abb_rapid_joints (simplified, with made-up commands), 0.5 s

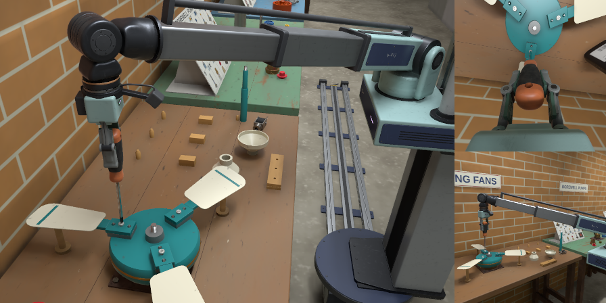R joints -44 102 271 272 0 -102 34, 752 684 1159, 0 0 -100, -17 98 0, 34. Torso joints 683. Base. Camera 449 1321 1601, 11 -83 -54, -99 -14 2
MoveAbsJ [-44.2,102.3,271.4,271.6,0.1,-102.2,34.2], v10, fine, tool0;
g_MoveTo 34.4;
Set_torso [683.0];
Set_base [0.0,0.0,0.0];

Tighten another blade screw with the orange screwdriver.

MoveAbsJ [-44.0,102.3,272.8,272.9,0.1,-102.4,-37.2], v20, fine, tool0;
g_MoveTo 25.2;
Set_base [0.0,-0.2,0.0];
